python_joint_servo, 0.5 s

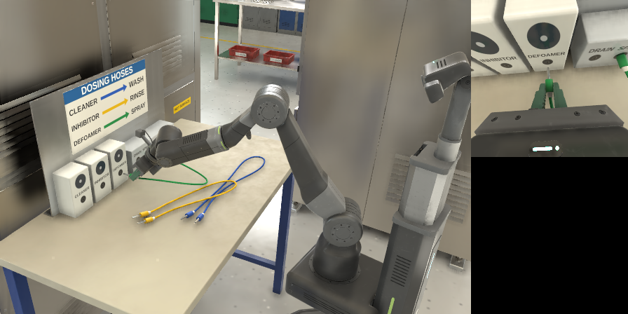R joints -27 41 72 -20 29 29, 731 239 876, 63 14 -77, 22 -98 0, 15. Torso joints 283. Base. Camera -345 1119 1693, 52 -71 -48, -79 -61 3
arm.servo_j([-0.479, 0.721, 1.264, -0.348, 0.500, 0.509])
arm.gripper.move(0.015)
torso.move(0.283)
base.move(0.000, 0.000, 0.000)

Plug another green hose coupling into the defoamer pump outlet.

arm.servo_j([-0.476, 0.739, 1.229, -0.333, 0.516, 0.491])
arm.gripper.move(0.000)
